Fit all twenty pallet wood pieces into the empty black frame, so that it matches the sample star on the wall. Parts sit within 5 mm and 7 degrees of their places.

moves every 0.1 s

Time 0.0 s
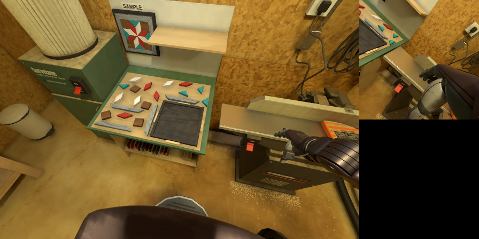C556 R585617297500600500522500598081t513490603i518589604m503590605r489590602l476588586e614565216 E513556

R499500500
hold
Ri501500500r500491501l500498501
Rm501500500r500464495l502480506
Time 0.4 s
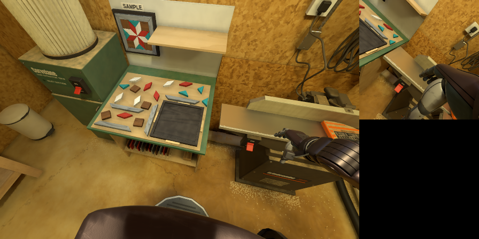C556 R585617297500600500522500598081t513490603i518589604m503590605r489583603l477586587e614565216 E513556

Ri502500500m502500500r502447472l505455497
Rr502459456l506450473
Rr502482464l503470461
Rl502491470
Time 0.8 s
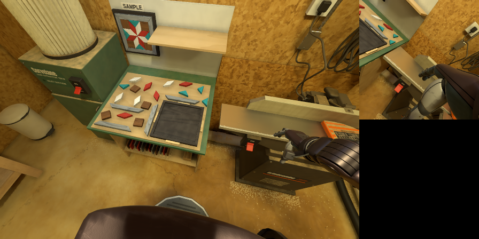C556 R585617297500600500522500598081t513490603i520589604m505590605r491533560l482532558e614565216 E513556

Rr500500496l500500487
Rr500501496
B501502501
Rr500500498 B505507503
